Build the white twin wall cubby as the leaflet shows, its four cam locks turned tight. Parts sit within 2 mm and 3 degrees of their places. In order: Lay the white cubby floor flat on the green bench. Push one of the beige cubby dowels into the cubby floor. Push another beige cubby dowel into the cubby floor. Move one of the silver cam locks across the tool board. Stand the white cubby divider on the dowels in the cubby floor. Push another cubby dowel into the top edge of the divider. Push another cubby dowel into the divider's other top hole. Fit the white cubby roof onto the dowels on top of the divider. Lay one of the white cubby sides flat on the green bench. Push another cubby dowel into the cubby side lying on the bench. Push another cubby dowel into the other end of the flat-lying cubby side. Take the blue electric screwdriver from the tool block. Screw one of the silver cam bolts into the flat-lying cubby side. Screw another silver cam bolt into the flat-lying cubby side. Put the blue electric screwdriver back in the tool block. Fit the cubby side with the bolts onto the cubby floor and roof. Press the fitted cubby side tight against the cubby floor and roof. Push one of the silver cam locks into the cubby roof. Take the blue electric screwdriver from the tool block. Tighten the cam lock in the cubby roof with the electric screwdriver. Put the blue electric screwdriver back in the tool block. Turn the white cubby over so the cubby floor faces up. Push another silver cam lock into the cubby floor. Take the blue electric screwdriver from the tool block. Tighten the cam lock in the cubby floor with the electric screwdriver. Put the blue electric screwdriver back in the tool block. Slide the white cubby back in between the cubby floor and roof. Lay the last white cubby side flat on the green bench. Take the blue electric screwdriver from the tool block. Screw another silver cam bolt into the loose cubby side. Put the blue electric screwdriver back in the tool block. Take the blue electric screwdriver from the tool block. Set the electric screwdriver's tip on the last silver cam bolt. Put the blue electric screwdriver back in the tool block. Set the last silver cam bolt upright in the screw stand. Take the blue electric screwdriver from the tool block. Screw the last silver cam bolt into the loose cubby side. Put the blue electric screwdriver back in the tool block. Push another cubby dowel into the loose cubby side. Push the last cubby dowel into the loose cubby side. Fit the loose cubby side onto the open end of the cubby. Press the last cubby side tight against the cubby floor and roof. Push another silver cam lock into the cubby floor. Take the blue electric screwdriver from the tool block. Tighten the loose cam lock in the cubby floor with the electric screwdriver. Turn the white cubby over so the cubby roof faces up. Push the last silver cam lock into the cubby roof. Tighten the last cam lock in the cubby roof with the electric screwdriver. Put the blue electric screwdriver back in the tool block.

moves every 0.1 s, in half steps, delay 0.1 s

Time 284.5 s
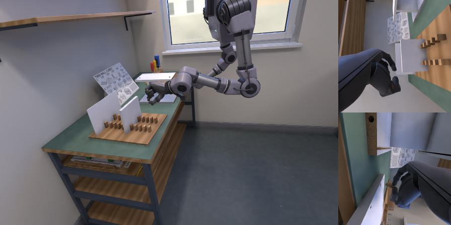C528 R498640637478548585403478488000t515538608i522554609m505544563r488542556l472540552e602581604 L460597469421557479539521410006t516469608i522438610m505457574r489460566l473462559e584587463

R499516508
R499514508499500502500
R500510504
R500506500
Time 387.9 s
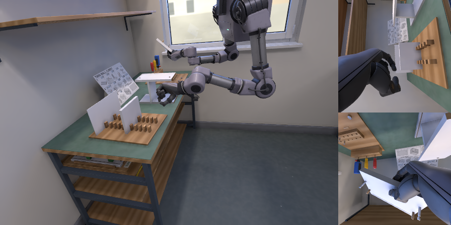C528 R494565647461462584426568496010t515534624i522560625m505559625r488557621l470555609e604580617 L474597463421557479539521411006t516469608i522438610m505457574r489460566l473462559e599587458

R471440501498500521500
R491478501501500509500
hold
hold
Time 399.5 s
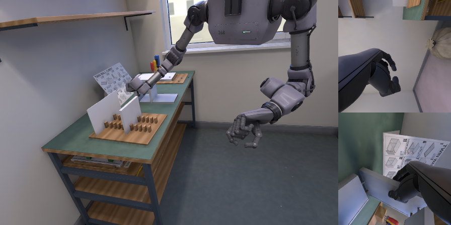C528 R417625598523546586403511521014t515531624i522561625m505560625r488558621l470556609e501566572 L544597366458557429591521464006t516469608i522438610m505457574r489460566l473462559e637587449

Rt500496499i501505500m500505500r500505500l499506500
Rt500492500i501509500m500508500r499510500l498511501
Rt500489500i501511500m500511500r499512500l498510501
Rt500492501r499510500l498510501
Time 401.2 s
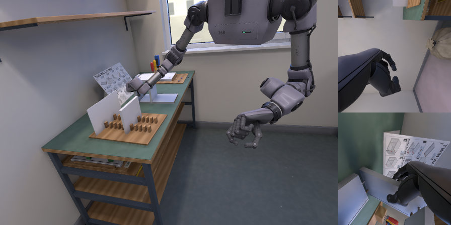C528 R417626598523546586403511521037t515521624i523573625m505573625r487573621l466574610e501566573 L544597366458557429591521464006t516469608i522438610m505457574r489460566l473462559e637587449

R494488478
R487476458
R486474451
R489478459
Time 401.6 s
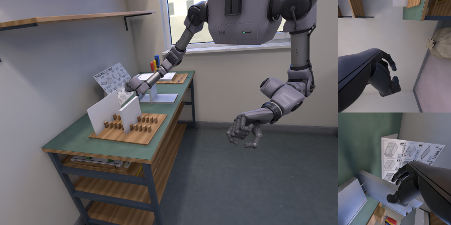C528 R415622591523546586403510520037t515521624i523573625m505573625r487573621l466574610e500567570 L544597366458557429591521464006t516469608i522438610m505457574r489460566l473462559e637587449

R494486474
R495492485
R497496492
hold
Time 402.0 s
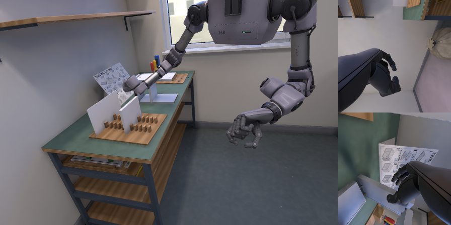C528 R414619587523546586403511521037t515521624i523573625m505573625r487573621l466574610e499568568 L544597366458557429591521464006t516469608i522438610m505457574r489460566l473462559e637587449

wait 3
Lt499501501i500499502m500500501
Lt499507507i501490510m500499511r500501505l500501501
Lt499522515i502474516m500488532r500499524l501503515
Lt500534514i503463512m500459547r499473550l499490539
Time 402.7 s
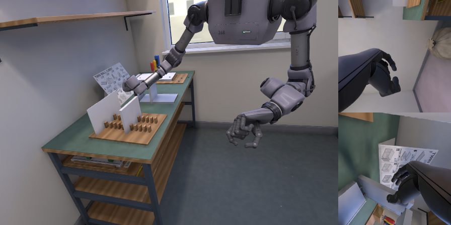C528 R414620587523546586403511521037t515521624i523573625m505573625r487573621l466574610e499568568 L544597366458557429591521464013t515472613i523432617m505457581r489461569l473463560e637587449

Lt500535507i503469504m500446539r496446551l492457547
Li502484499m500454519r495437530l487436529
Lt500511499i501493499m500471503r497463508l490450508
Lt500505499r498482498l495475495
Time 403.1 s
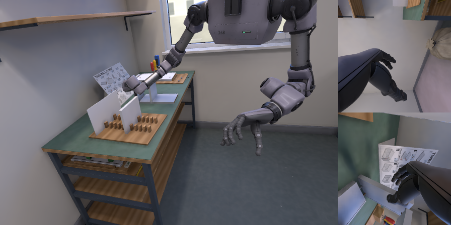C528 R414620587523546586403511521037t515521624i523573625m505573625r487573621l466574610e499568568 L544597366458557429591521464094t515509623i526396625m505403626r485406624l464415610e637587449

Lr499492498l498490495
hold
Lm500499500
Lr500499500l499496498
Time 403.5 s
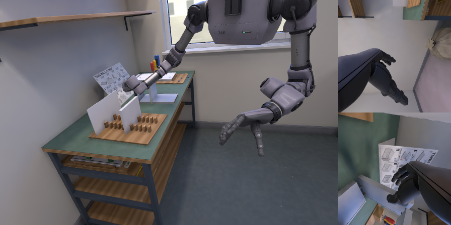C528 R414620587523546586403511521037t515521624i523573625m505573625r487573621l466574610e499568568 L544597366458557429591521464096t515513623i526396625m505394625r484394621l461402605e637587449

hold
hold
hold
hold
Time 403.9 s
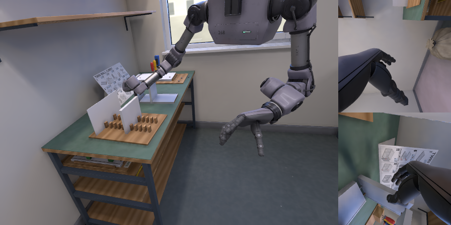C528 R414620587523546586403511521037t515521624i523573625m505573625r487573621l466574610e499568568 L544597366458557429591521464096t515513623i526396625m505394625r484394622l460398603e637587449

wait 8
R502482460491488501500t500501500i500499500m500499500r500499500 L467482475509498504500t500494502i500501501m500501500r500501500l500501500
R501466418482478501500t500505500i500495500m500496500r500496500l501496500 L432462450518496509500t500490502i500505501m500504500r500505500l501503502
R497458397478472502500t500505500m500495500r500495500 L412450435523494512500m500505500
R498458400478474502500t500505500i499495500m500495500r500495500l501496500 L418452438523494512500i500505500m500505500r500505500
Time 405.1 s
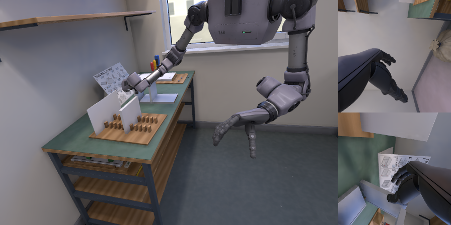C528 R414614573511555583401511506030t515524624i523570625m505570625r487570621l467571610e501565573 L532591357457562435590530469090t515504625i525400626m505397625r484398622l461400604e624589439

R502460406480474502500t500505500i499495500m500495500r500495500l501495500 L422456442521494511500t500497500i500504500m500505500r500505500
R500460405480474502500t500504500i499495500m500495500r500495500l501495500 L420456441521494511500t500497500i500503500m500505500r500505500l500502501
R498460404478474502500t500504500i499494500m500495500r500495500l501495500 L420454441521494511500i500504500m500505500r500505500
R497458402478472502500t500504500i499494500m500495500r500495500l501494500 L423456445521494511500t500497500i500504500m500505500r500505500l501503501
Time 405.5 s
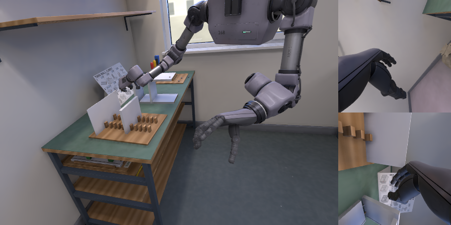C528 R414606553495567574401509485020t515529624i522564626m505564625r488564621l468566610e501564575 L515581345454569444588542479081t515500625i525405626m505403625r485403622l461402605e604585424

R499460402478472502500t500504500i499494500m500495500r500495500l501494500 L454472466513496505500t500497500m500505500r500505500l501503501
R500462405478474502500t500505500i499494500m500495500r500495500l501494500 L485492489i500503500m500505500r500505500
R501462408478474502500t500505500i499494500m500495500r500495500l501494500 Lt500497500i500504500m500505500r500505500
R500462407479474504500t500505500i499494500m500495500r500495500l501494500 Lm500505500r500505500l501503502
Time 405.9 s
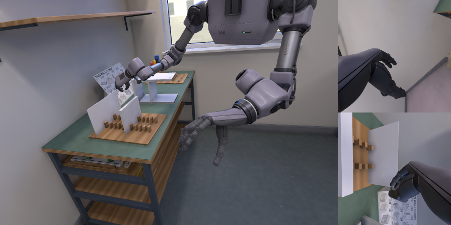C528 R413598531480578560407503464008t515535625i521557626m505558625r488558622l470558610e500566571 L509578340453571447588545483073t515497625i524409626m505409625r485410621l462405606e598583419

R498462406479474504500t500505500i499494500m500495500r500495500l501494500 Lt500497500i500504500m500505500r500505500l501506503
R500462407478472502500t500505500m500495500r500495500 Li500504500m500505500r500505500l502508503
R499460409478472502500t500505500m500496500r500496500 Lt500497500i500504500m500505500r500505500l502508502
R498460406478472502500t500504499i500497499m500499500 L500500500i500504500m500505500r500505500l500502500
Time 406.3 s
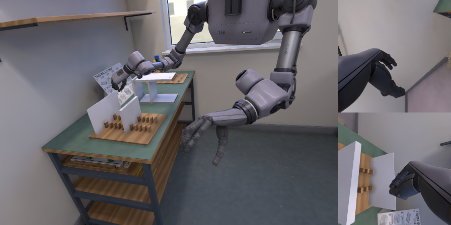C528 R413589510468585541416494446000t515540625i521552626m505552625r489552622l471553610e499570564 L509578340453571447588545483064t515495625i524414626m505415625r486416621l464415610e598583420

R498462406480474502500t502516494i499491496m500496498 Lt500497500i500504500m500505500r500505500l500501499
R498462406480474502500t503525488i499486493m500493496 Lt500497500i500504500m500505500r500505500l500499499
R497462408480474502500t503522490i499487494m500494497 Li500504500m500505500r500505500l500499499
R497462408477472503500t502512496i499492497m500497499 Lt500497500i500505500m500505500r500505500l499497498
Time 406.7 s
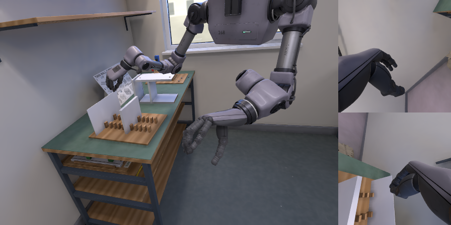C528 R412581489460589521428484433000t514545623i521551625m505550625r489551622l471553610e497575551 L509578340453571447588545483056t515491625i524419626m505421625r486422621l465420611e598583419

R497464408477472503500t501501499i500497499m500499500 Lt500497500i500505500m500505500r500505500l499497498
R497466414480474502500t501500500i500498499m500499500 Lt500496500i500505500m500505500r500505500l499495498
R499478445487484501500m500499500 Lt500496500i499506500m500505500r500505500l498492498
Rt500502499 Lt500496500i499506500m500505500r500505500
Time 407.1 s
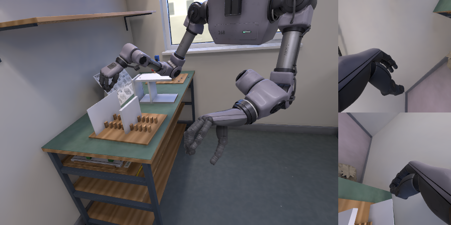C528 R411575471457590501441473424000t515542624i521552626m505550625r489551622l471553610e495577540 L509578340453570447588545483046t515487625i523425626m505428625r487428621l465418611e598583419

R500500500 Lt500495500i499506500m500505500r500505500
Lt500495500i499506500m500505500r500505500
Lt500494500i499506500m500505500r500505500
Lt500494500i499506500m500505500r500505500
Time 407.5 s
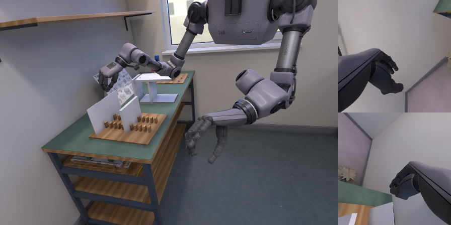C528 R411575471457590501441473424000t514542623i521552625m505550625r489551622l471553610e495577540 L509578340453571447588545483033t515482625i522433626m505434625r488434621l463412609e598583419

Lt500494500i499507500m500505500r500505500
Lt500494500i499507500m500505500r500505500 B501500498
Lt500494500i499507500m500505500r500505500 B502500493
Lt500494500i499507500m500505500r500505500 B504500487
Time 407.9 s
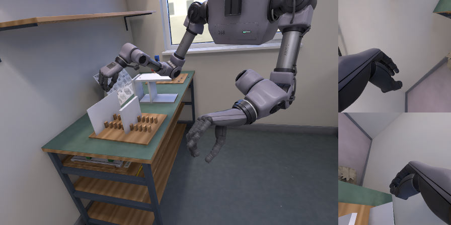C528 R411575472457590501440473425000t514542623i521552625m505550625r489551622l471553610e495577540 L508578340453571447587545482019t515475625i521441626m505440625r488440622l463412609e597583419

Lt500494500i499507500m500505500r500505500 B507500481
Lt500494500i499507500m500505500r500505500 B509501475
Ri500497499 Lt499494500m500505500r500505500 B511501469
Lt499494500m500505500r500505500 B513501464
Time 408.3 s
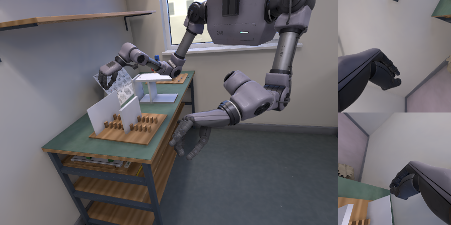C528 R408575482457590504435473429000t514542623i521552625m505550625r489551622l471553610e496577544 L495578344449571451586545476005t515468625i521449626m505446626r489446622l463412609e589583416

Rt501503499 Lt500494500 B516500459
Lt500494499 B518500453
Lt500494499 B519500448
Lt500494499i500499500 B520500444
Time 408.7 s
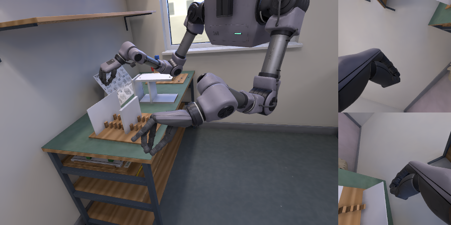C528 R402575502458590510426472439000t515542623i521552625m505550625r489551622l471553610e499577551 L469578352443571458582545464000t515462625i521451625m505449626r489449622l463412609e573583411

Lt501490496i500504498m500503498 B522501440
Lt501495498i500501499m500502499 B524501434
Lt501496499m500501500 B525500431
Lt501495499 B526500427
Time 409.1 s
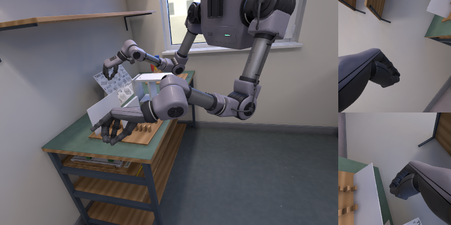C528 R400575529461590518416472454000t515542623i521552625m505550625r489551622l471553610e504577559 L437578370436571470574545449000t514461624i520452625m505451625r489449622l463412609e550583408

B528500424
Lt501496499i500499500 B529500420
B529500419
B531500416
